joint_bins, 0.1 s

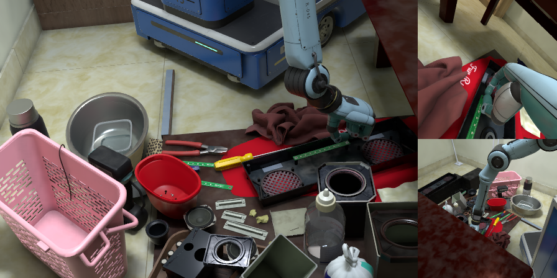R joints -66 96 15 54 -104 -38 25, 383 602 54, 0 0 -100, -87 49 0, 0, tips 21 46 127, 23 63 129, 8 53 77, -12 50 69, -26 48 62. Camera 1322 1164 1002, -50 -58 -65, -70 71 -10

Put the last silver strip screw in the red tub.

128 123 130 132 129 128 127 0 128 128 128 128 128 128 128 128 128 128 128 128 128 128 128
